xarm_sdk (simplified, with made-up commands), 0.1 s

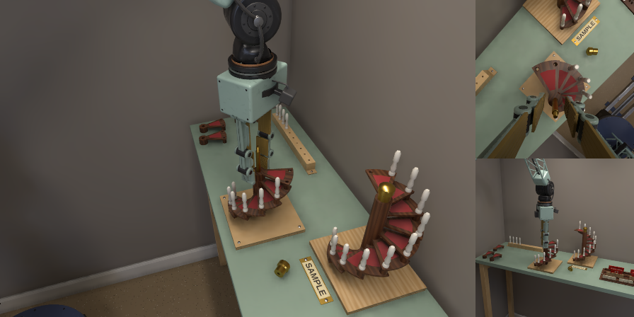R 860 -70 160, -1 0 -100, -82 -57 0, 44. Base. Camera 696 -617 652, 17 76 -63, 96 -27 -7
arm.set_servo_cartesian([859.8, -70.1, 160.1, 179.7, 0.3, -55.1])
arm.set_gripper_position(213)
base.move(0.0, 0.0, 0.0)

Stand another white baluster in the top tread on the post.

arm.set_servo_cartesian([859.8, -70.1, 164.4, 179.7, 0.3, -55.1])
base.move(0.0, 0.1, 0.0)
